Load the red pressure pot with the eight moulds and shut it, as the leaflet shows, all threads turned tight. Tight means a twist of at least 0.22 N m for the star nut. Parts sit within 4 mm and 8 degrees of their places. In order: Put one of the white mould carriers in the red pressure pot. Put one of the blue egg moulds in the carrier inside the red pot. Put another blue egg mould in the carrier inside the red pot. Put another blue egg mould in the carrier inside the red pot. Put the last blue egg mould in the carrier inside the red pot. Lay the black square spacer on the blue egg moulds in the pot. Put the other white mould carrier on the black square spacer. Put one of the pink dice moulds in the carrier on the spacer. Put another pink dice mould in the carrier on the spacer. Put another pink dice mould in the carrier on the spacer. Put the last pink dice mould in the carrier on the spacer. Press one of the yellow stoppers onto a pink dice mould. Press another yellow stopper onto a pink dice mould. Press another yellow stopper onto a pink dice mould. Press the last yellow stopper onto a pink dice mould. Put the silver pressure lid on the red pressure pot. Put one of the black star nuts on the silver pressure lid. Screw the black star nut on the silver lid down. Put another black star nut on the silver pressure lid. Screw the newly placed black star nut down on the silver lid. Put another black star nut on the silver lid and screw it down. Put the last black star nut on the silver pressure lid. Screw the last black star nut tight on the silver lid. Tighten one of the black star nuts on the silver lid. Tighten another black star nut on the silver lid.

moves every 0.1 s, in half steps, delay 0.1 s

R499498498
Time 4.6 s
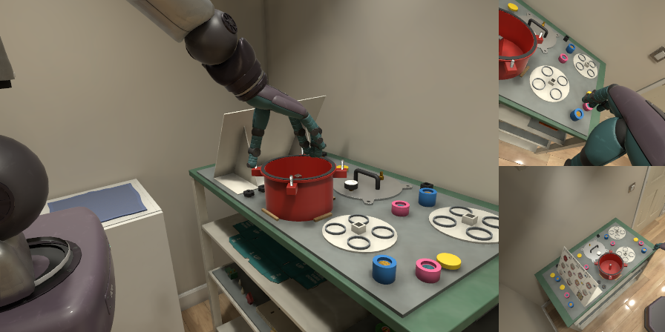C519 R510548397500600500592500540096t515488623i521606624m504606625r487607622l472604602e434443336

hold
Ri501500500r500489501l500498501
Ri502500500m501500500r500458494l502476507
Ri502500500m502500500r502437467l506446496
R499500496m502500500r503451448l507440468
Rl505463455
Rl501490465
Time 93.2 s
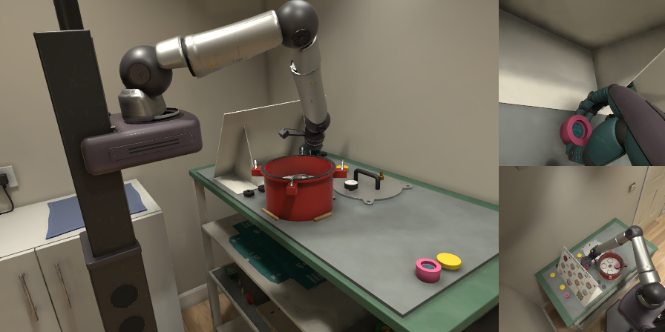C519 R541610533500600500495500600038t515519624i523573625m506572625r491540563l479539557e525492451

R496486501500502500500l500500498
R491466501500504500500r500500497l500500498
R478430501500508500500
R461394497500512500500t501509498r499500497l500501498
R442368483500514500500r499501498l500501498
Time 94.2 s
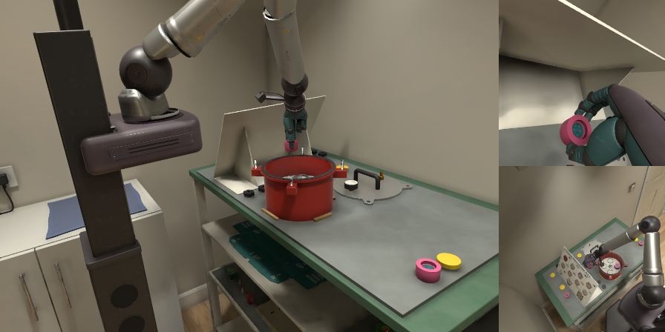C519 R527577522501600500510500599038t515519624i524572625m506572625r490541557l478541551e511461442

R465484339499518502500m500495499r499501499
R476518338499518502500
R483542355500516500500
R488558378500514500500
R491552413
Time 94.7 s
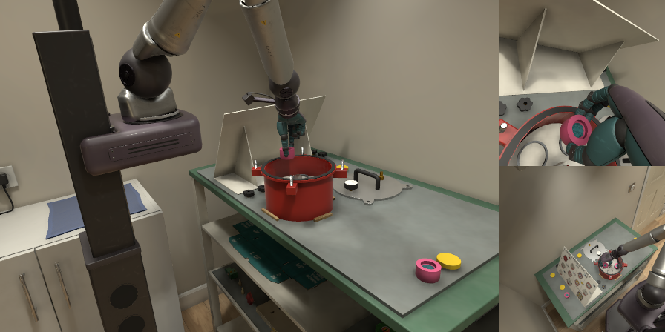C519 R521577492500600500523500597038t515520624i524573625m506572625r489542556l478542551e497456415

R494534449
hold
hold
hold
R498500499
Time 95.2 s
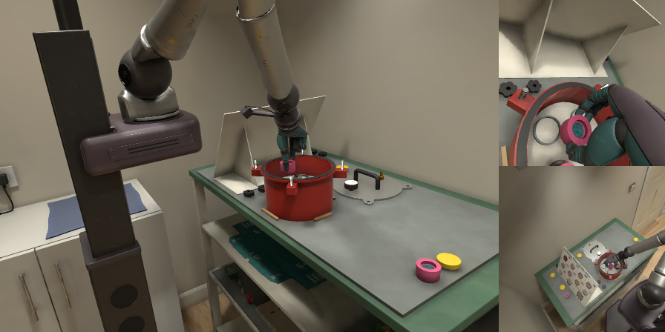C519 R520582483500600500525500597038t515520624i524573625m506572625r489542556l478542551e495462405

hold
Rt500511498i499493499r500501500
R498500499
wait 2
R477510505
R459524509
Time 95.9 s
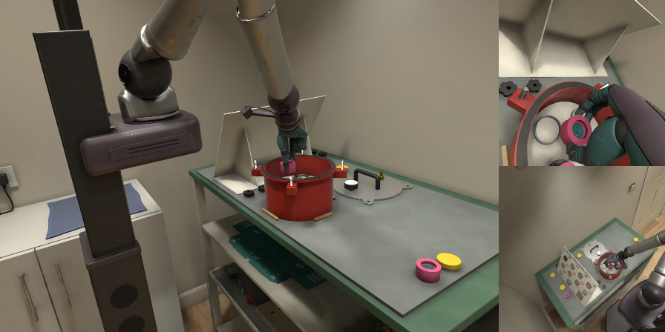C519 R520583483500600500525500597038t515520624i523572625m506572625r490543556l478542551e495462405

R454544512
R465558509
R479556506
R489544503
R496526501
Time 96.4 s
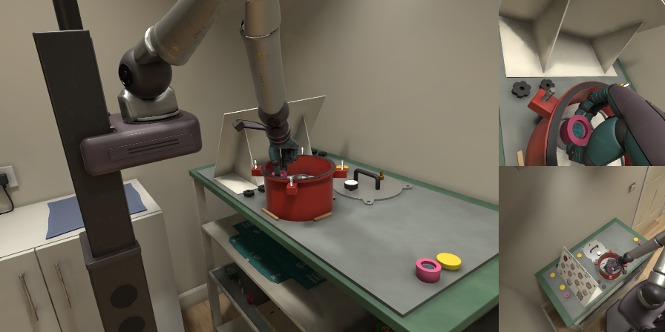C519 R514592485500600500525500597038t515519624i523572625m506572625r490543556l478542551e500469405

hold
hold
hold
Rt500509499i500495499m500496499
R498500499500498500500t500503500i500498500m500499500
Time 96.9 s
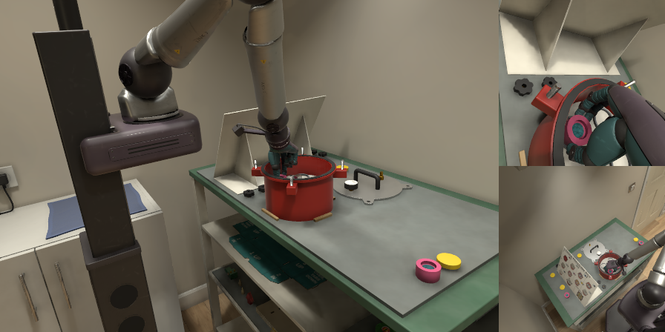C519 R514594485500600500525500597038t515519624i523572625m506572625r490543556l478542551e502472404

R498498499t500499500i500501500m500501500
R498494499500500500500t500497500i500504500m500503500
R499474497500508500500t500495500i500505500m500505500
R504450493500518500500t500491500i500510500m500511500r500498503l501498502
R522430472500532500500t500494500m500509500r500497504l500499503
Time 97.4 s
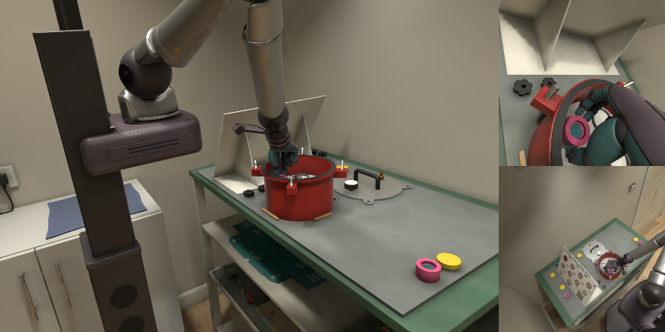C519 R514592485500600500527500596047t515515624i524577626m506576625r490543556l478542551e502471404

R544422445500544500500i500505500m500505500r500498506l501498505
R567426413500556500500i500501500l500499503
R584438387500564500500l501498503
R596456370500572500500r500500502l501499503
R602478359500576500500r500500502
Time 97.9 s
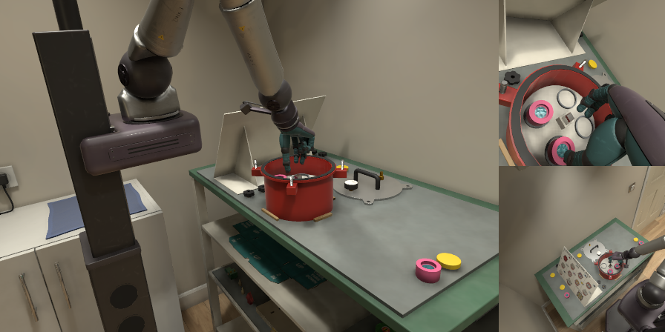C519 R525579471500600500557500582059t515510624i524584626m506583625r490540563l479539557e487457401

R603498355500580500500r500500502
R602516353500582500500r500500502l500500501e491508482
R600528352498582499500
R596540351498582499500
R594548352498582499500
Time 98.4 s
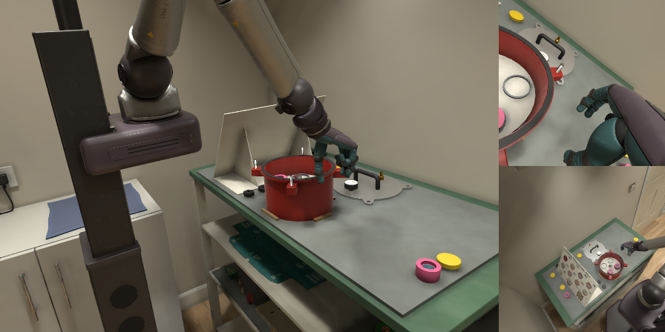C519 R546580442499600501592500540059t515510624i524584626m506583625r490540566l479539559e481455397

R593552354498582499500
R592558356498580499500e559548511
R592560358498576499500
R588562363498570499500
R583560370498564499500
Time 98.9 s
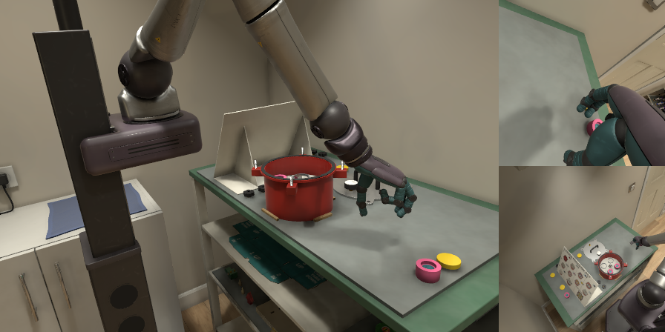C519 R565591412499600501599501485059t515510624i524584626m506583625r490540566l479539559e491463398

R574554386498554499500
R561546406498542499500e565552539
R541530440496526499500e544538527
Re525524515
hold
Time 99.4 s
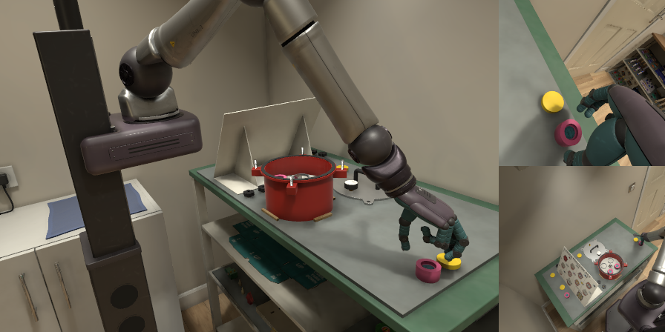C519 R578600392499600501589501455059t515510624i524584626m506583625r490540566l479539559e504473406

hold
hold
R498500499500500500500
hold
R497506501t500505500i500495500m500495500
R497520501
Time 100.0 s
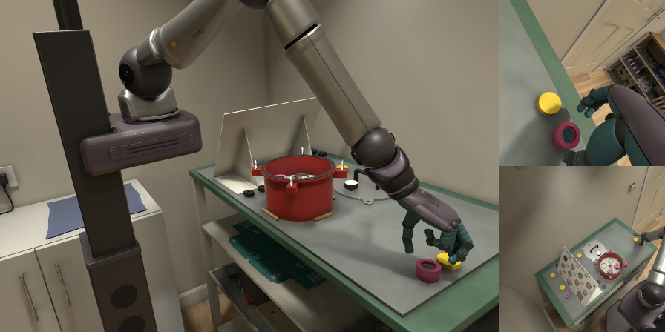C519 R579601392500600500589500454059t515510624i524584626m506583625r490540566l479539559e505475407

R497536501t500505500i500495500m500495500
R496546501t500504500i500495500m500495500
R497542501t500504500i500495500m500495500
R497528501t500504500i500494500m500495500
R497514501t500504500i500494500m500495500
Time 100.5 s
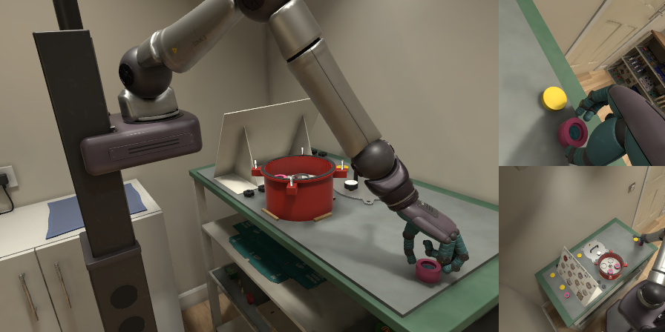C519 R579608392499600500589500454044t515517624i524575626m506575625r490540566l479539559e506481404

Rt500504500i500494500m500495500
Rt500502500i500499500m500499500
Rt501507499i499497499m500498499r500500499l500501499
Rt501511498i499495499m500496498r500500497l501500498
Rt501512498i499494499m500495498l501501497
Rt501513498i499493499m500493499r500500497
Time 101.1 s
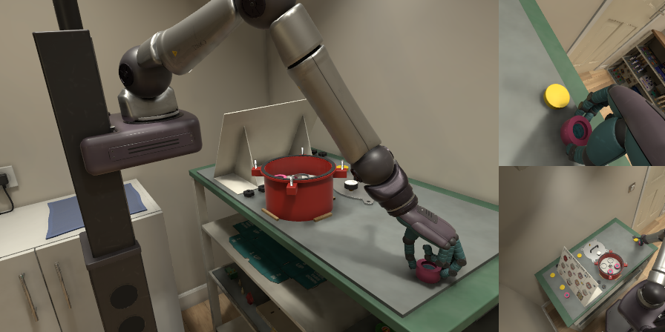C519 R579609392500600500589500454038t515519624i524571626m506572625r490540564l479539558e506482403

R497500501t501512498r500500497l501500497
R497496501500502500500r500500497l500500498
R494476504500508500500m500494498r500500497l500500498
R489452513500516500500r500501497l500500498
R475422544501526498500e496420551
R454404580500536500500r500501498l500501498e489400570
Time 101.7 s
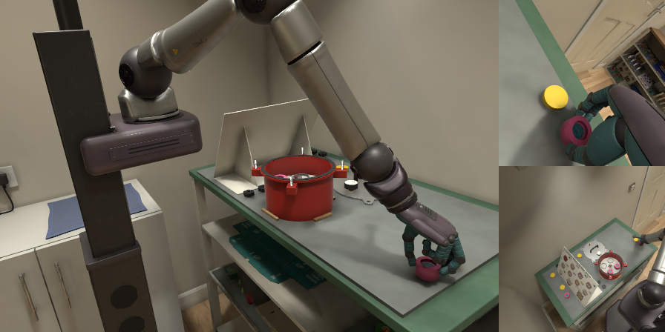C519 R578607392500600500587500451037t515519624i524571626m506571625r490540559l479540554e507480405

R437402612500548500500
R427408632500556500500
R419418642499564502500t500512498r500501499l500501499
R415424647499568502500
R410430649499574502500e489444591
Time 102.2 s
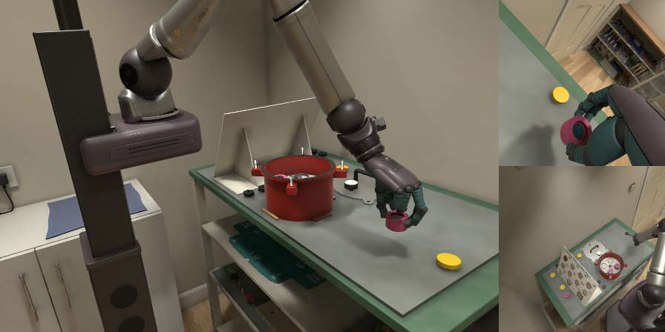C519 R568589412501600500567499426037t515519624i524571626m506571625r490541557l478541551e504460421

R409434653499576502500r499501499l500501500
R408440655501578503500
R410446657501576503500
R411456660501576503500
R413470661501572503500
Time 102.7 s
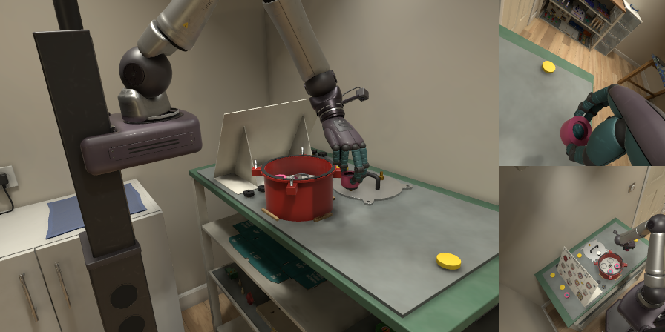C519 R551576442501600500522500403037t515519624i524571626m506571625r489543556l478542551e503451439

R420496657501568503500
R429522649501560503500
R446548625499552502500
R463560597499542502500
R479550558499528502500
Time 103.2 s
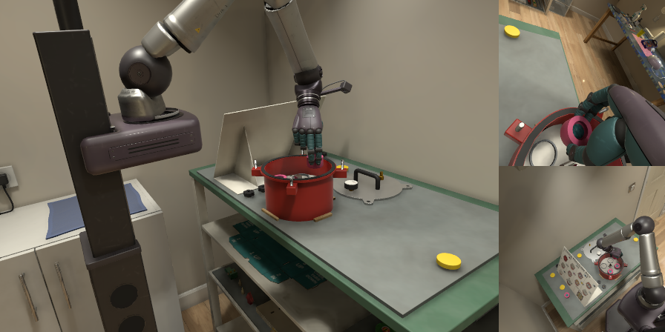C519 R536577474501600500475500403037t515519624i524571626m506571625r489543556l478542551e510459457

R489530528
hold
hold
hold
hold
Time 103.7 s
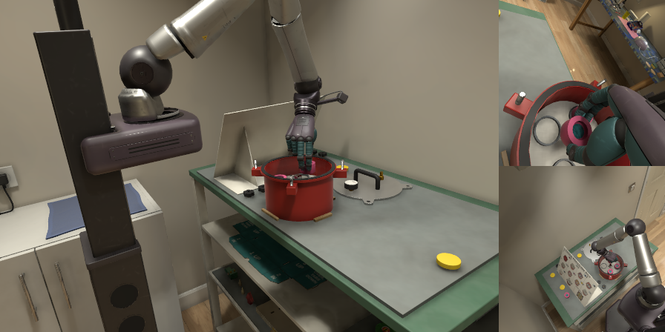C519 R534583480500600499466499406037t515519624i524571626m506571625r489543556l478542551e513463459

R520508492
R539520485
R544542483
R532558485
R518556491
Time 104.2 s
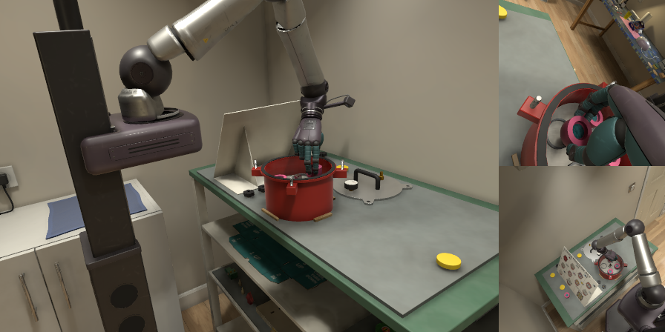C519 R540588478500600499466499406037t515519624i524571626m506571625r489543556l478542551e516469459

R506544496
R501524498
hold
hold
hold
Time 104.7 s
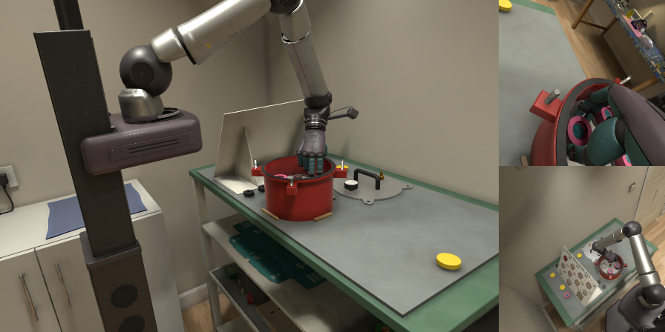C519 R541594477500600499466499406037t515519624i524571626m506571625r489543556l478542551e518473460

Rt501509499i500495499m500496499
R498500499500498500500t500503500i500498500m500499500
R498498499t500499500i500501500m500501500
R498494499502496501500t500497500i499503500m500503500
R497474503503494499500t500495500i500505500m500505500
R493450508501490498500t500490500i500513500m500511500r500500503l501498503
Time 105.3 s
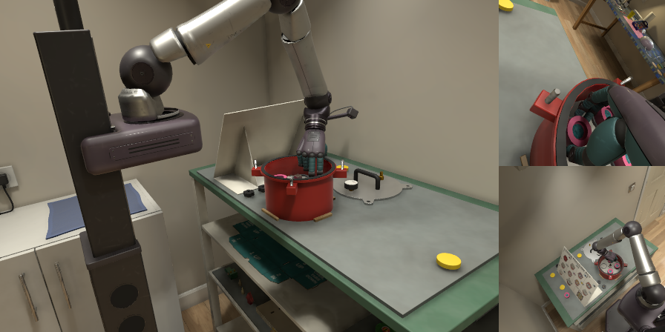C519 R541593477500600500467500406042t515516625i524573626m506574626r489543556l478542551e518473460

R482420528500482500500t500494500i500510500r500499504l500499503
R472398547500476500500m500505500r501498507l500499504
R460380571500468500500r500499504
R449372589500462500500t501501500r500501503l501498504
R443370601500454500500i500499500r500500502
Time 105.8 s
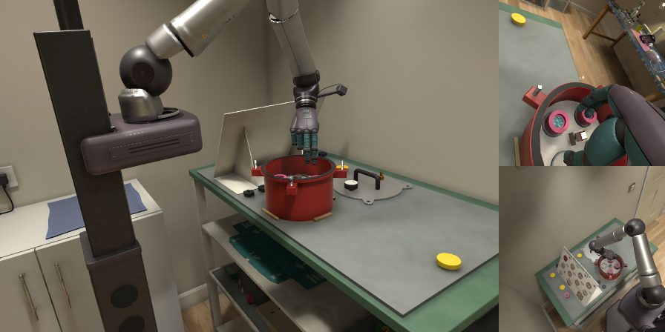C519 R537576486500600500482500402059t514510625i524584626m506583626r490541563l478540556e511461461

R438374610500448500500r500500502l501499503
R436378616500442500500
R432384621500438500500r500499501
R428394628498434499500r500499501
R426404633500430500500
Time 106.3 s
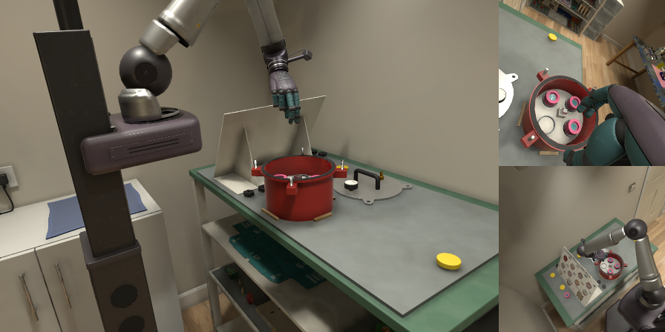C519 R523549511500600500524500403058t515510625i524583626m506583626r490540565l479539559e495445469

R422422639500428500500
R421440642500426500500
R421466642500426500500
R422492640500428500500
R426526633500430500500
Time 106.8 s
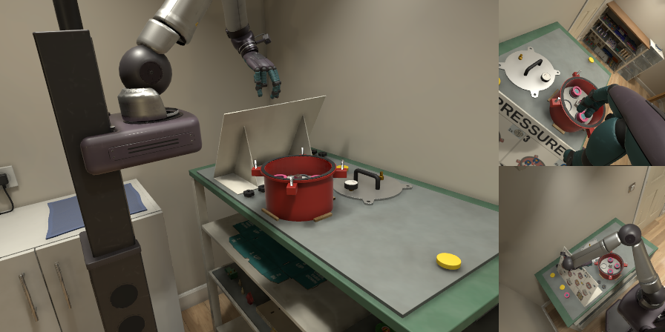C519 R509538537500600500564500423058t515510625i524583626m506583626r490540566l479539559e489444478

R430556626502432501500
R437588614502436501500
R442614603502440501500
R448634592502446501500
R453648583502452501500
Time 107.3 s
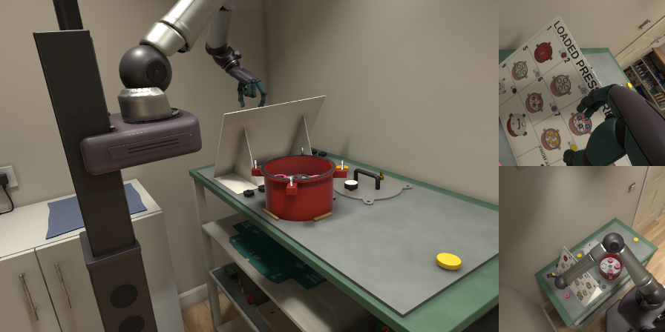C519 R496553562500600499591500459058t515510625i524583626m506583626r490540566l479539559e489454495

R458656577503460499500
R460658569503466499500
R465656560503472499500
R470648553502476501500
R475632542502482501500
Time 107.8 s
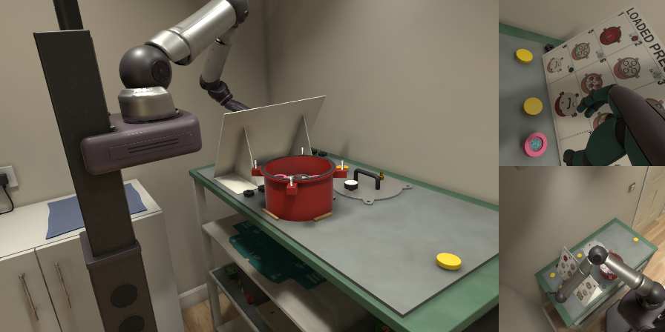C519 R488586578500600499599500486058t515510625i524583626m506583626r490540566l479539559e487478517

R480610534502488501500
R489572522
R495538509
hold
hold
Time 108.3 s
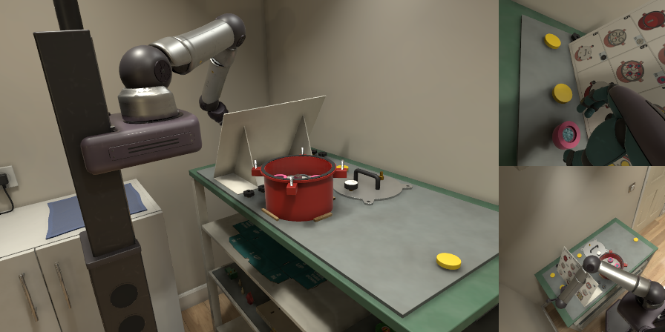C519 R485601583500600500600500491058t515510625i524583626m506583626r490540566l479539559e485489523

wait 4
R501496496
hold
hold
hold
R499514496t500504500i500497500m500495500
R500530494
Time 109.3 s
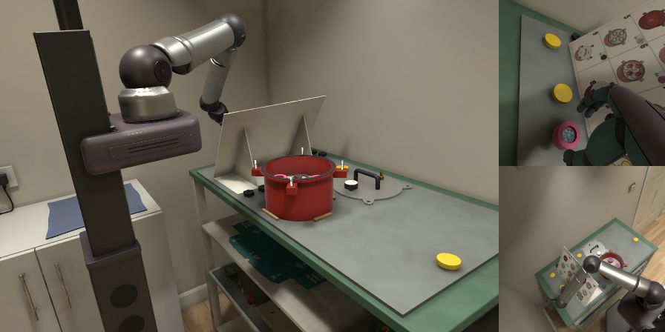C519 R485601583500600500600500491058t515510625i524583626m506583626r490540566l479539559e485489523

R498544493t500504500i500496500m500494500
R499546496t500504500i500495500m500494500
R499536496t500504500i500494500m500494500
R499522497t500504500i500494500m500494500
R499510497t500504500i500493500m500494500
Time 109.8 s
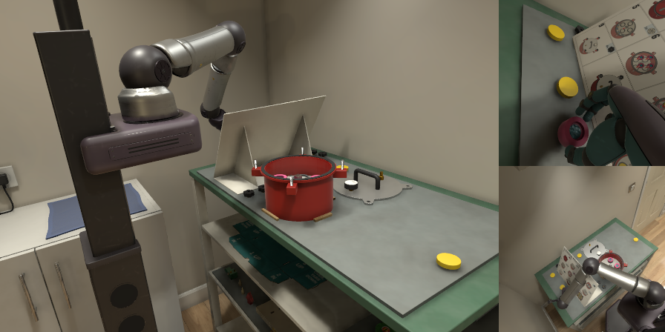C519 R485608582500600500600500491044t515516625i524576626m506574626r490540566l479539559e484495525

Rt499500500i500493500m500497500
Rt500501499i500498499m500498499
Rt500507499i500497499m500497499
Rt501512498i499496498m500495498r500500497l500500498
Rt501513498i499494499m500494498l501500497
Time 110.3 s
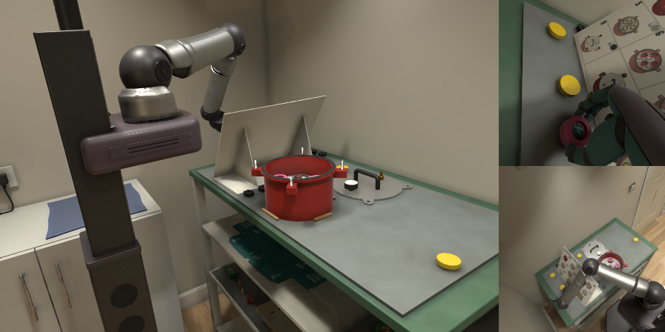C519 R485609582500600500600500491038t515518624i524571626m506571626r490540566l479539559e484496525

Rr500500497
Rr500500497l501501497
R500486494
R503464491r500500497l500500498
R509430480r500501497l500500498
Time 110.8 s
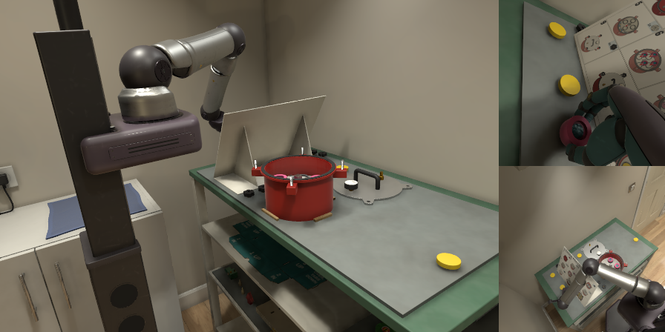C519 R485609582500600500600500491037t515519624i524571626m506571625r490540561l479540555e484495525

R513394466
R520364452
R524346441500502500500r500501498l500501498e532380422
R529338432
R533336427498504499500
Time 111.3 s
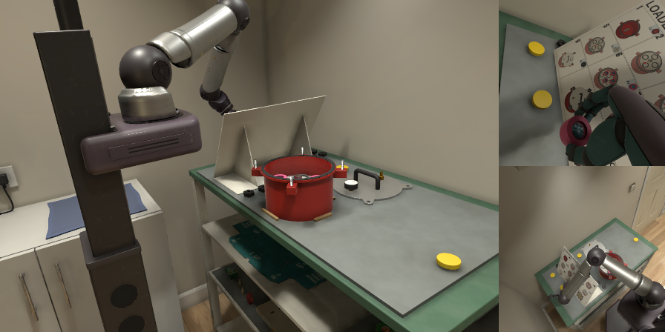C519 R489586575500600501600500491037t515519624i524571626m506571625r490541557l479540552e489478516

R534336423r499501499l500501499
R536338417498504499500
R539344410500504500500
R544350401500506500500
R547366391500506500500
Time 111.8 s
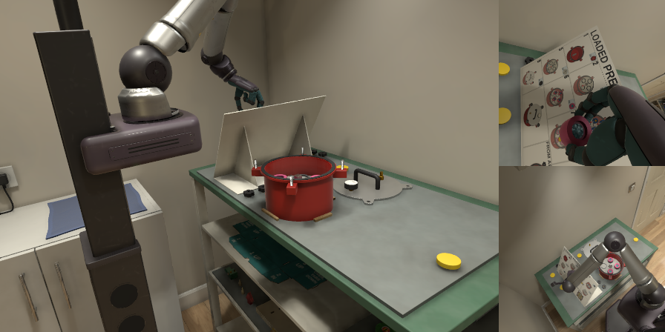C519 R496554559500600501599500488037t515519624i524571626m506571625r490542556l478542551e490453494

R552384380498506499500
R556418371498506499500
R561456362498508499500
R564502359500508500500
R564542359500508500500
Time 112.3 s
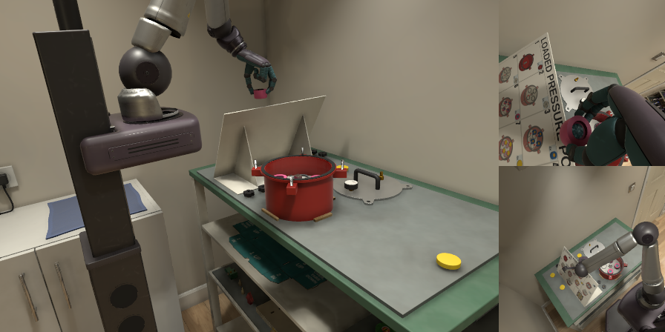C519 R507536535500600500599500484037t515519624i524571626m506571625r490542556l478542551e481435466

R563576363500508500500e504496444
R559600368498508499500
R554616377500508500500
R549628384500506500500
R545634391500506500500
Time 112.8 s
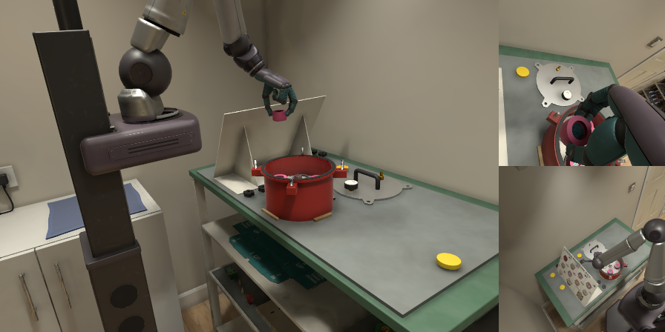C519 R520553509500600500598500478037t515519624i524571626m506571625r490542556l478542551e482434455

R540636398500506500500e603576488
R537626407e601584483
R530612422500504500500
R521582442
R511548466
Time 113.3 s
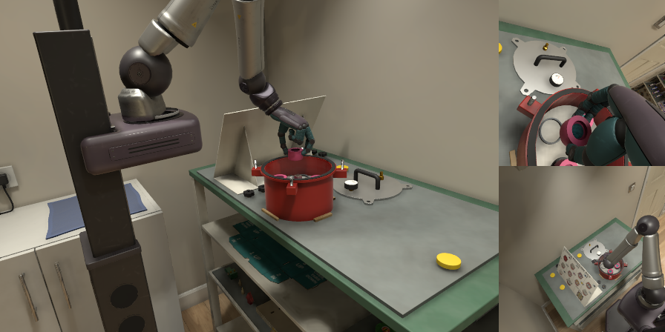C519 R528578491500600500597500475037t515519624i524571626m506571625r490542556l478542551e501448452

hold
R500506494
hold
hold
R506508521
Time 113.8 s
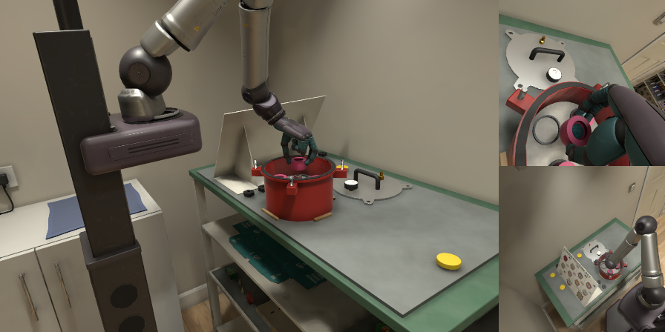C519 R529582488500600500597500475037t515519624i524571626m506571625r490542556l478542551e505453451

R510520539
R513544544
R509560535
R504558518
R500544506
